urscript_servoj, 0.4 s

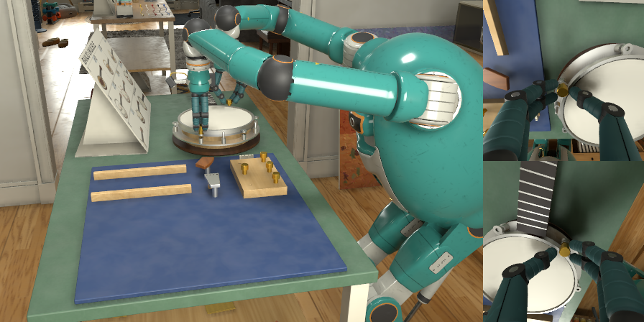R joints 111 82 -65 110 -77 97 32, 483 -253 89, 0 0 -100, -91 -40 0, 18, tips 0 -18 145, 12 17 146, -12 17 147. L joints 125 27 -69 61 -86 100 -27, 575 -44 88, 0 0 -100, 2 -100 0, 17, tips 0 18 145, 12 -16 146, -12 -16 146. Torso joints 361. Base. Camera 601 1279 568, -9 -91 -41, -99 10 0
servoj([1.9386, 1.4248, -1.1267, 1.9179, -1.3369, 1.6951, 0.5569]) # right
rq_move(218) # right
set_thumb([0.000, -0.018, 0.145]) # right
set_index([0.012, 0.017, 0.146]) # right
set_middle([-0.012, 0.017, 0.147]) # right
servoj([2.1863, 0.4648, -1.2109, 1.0574, -1.5090, 1.7408, -0.4739]) # left
rq_move(222) # left
set_thumb([0.000, 0.018, 0.145]) # left
set_index([0.012, -0.016, 0.146]) # left
set_middle([-0.012, -0.016, 0.146]) # left
set_torso([0.361])
set_base([0.000, 0.000, 0.0000])

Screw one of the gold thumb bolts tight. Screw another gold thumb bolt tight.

servoj([1.9015, 1.4175, -1.0820, 1.9226, -1.3461, 1.7115, -0.3347]) # right
set_thumb([0.000, -0.019, 0.145]) # right
servoj([2.1892, 0.4690, -1.2254, 1.0536, -1.4946, 1.7301, 0.4194]) # left
rq_move(218) # left
set_index([0.012, -0.017, 0.147]) # left
set_middle([-0.012, -0.017, 0.146]) # left
set_torso([0.362])
